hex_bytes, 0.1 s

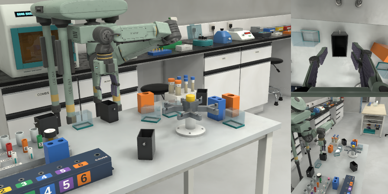R -176 383 1325, 0 100 0, 78 0 63, 62. Base. Camera 1302, -1 29 96, 100 4 0

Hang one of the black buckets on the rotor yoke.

7FF8008418008008007AF800800800
